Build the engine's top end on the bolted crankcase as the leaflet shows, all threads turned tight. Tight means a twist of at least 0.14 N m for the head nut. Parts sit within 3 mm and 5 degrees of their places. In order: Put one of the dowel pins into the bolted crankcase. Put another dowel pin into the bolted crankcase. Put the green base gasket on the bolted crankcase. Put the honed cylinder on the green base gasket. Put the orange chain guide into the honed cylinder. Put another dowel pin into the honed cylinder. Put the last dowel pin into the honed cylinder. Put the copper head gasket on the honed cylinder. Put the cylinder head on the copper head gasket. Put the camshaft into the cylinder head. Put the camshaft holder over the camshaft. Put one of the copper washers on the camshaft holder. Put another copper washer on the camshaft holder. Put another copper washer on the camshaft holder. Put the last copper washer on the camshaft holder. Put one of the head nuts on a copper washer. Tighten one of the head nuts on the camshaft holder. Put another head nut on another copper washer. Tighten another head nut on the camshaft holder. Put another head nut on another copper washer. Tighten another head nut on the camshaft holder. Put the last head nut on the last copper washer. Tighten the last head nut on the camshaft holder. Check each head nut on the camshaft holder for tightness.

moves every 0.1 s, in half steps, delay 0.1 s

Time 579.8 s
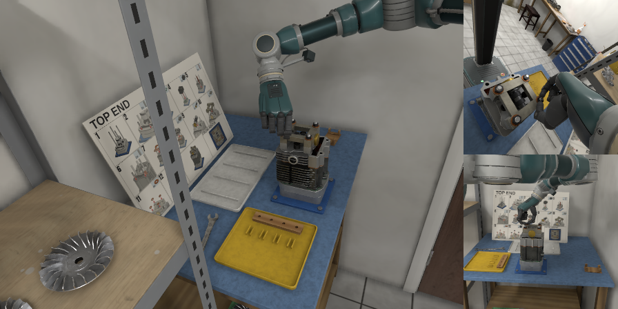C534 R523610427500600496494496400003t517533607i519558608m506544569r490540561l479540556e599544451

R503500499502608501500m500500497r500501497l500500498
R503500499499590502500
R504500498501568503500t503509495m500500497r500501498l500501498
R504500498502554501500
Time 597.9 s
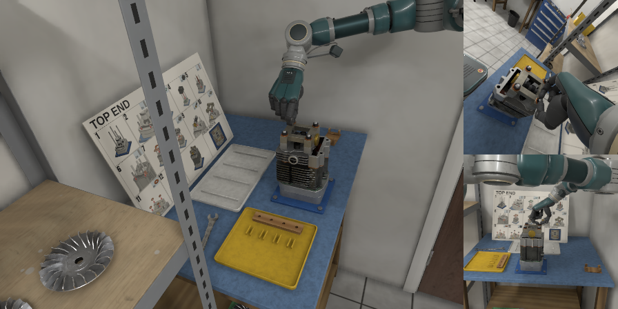C534 R530609441498600495456495410002t515534607i519557609m506544565r490541558l478540552e618550455

R499502497500548500500
R499502497502548501500
R498502499502548501500i504479485r499501499
R498502499500548500500e535484502
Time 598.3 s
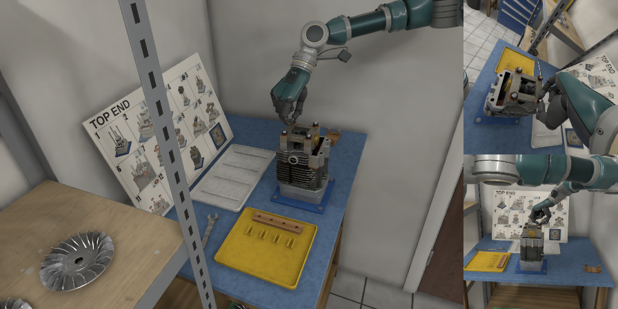C534 R530609441496600497426495433002t512534607i519557609m506545563r490542557l478541551e627549456

R497502501500548500500t510521486r499501499
R497504501502548501500
R496504502502548501500
R498502503500548500500
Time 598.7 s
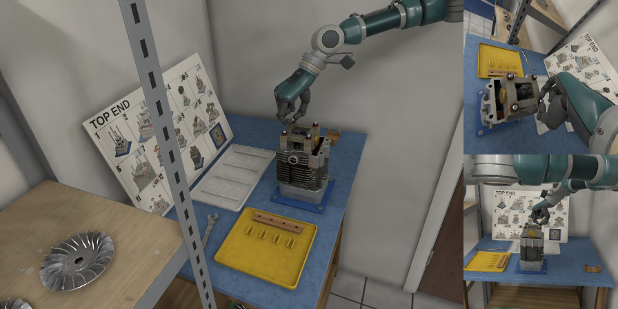C534 R531609441495600498408495461002t511534607i519557609m506545563r489543556l478541551e633546456

R497502505500540500500
R497502505502532501500
R496502507502524501500t509522485i504480485
R496502509500516500500
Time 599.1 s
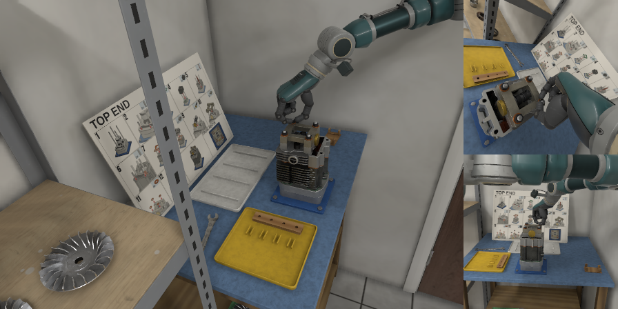C534 R530609440495600499401495486000t518534607i519554608m506545563r489543556l478541551e636545456

R498500511500510500500i504484488
hold
hold
Rt505517490i503487491
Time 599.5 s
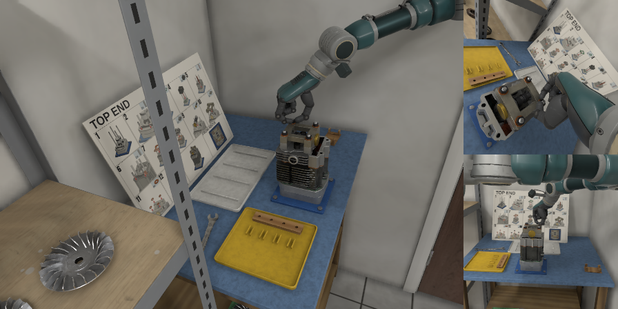C534 R530609440495600499400495492000t517534607i519554608m506545563r489543556l478541551e636545456

Rt502506497i501495497
Rt500499500i500501500
Rt497492503
R503500509t496492503i499505501
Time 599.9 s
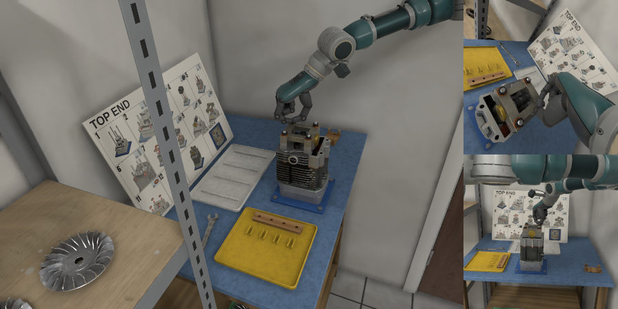C534 R530609440495600499400494492000t521539604i519553607m506545563r489543556l478541551e636545456

Rt495492502
Rt495490503i499508500m500500502r500499501l500499501
Rt496493500i499509500m500499505r501497503l500499504
Rt499498499m500500506r500498506l500499503
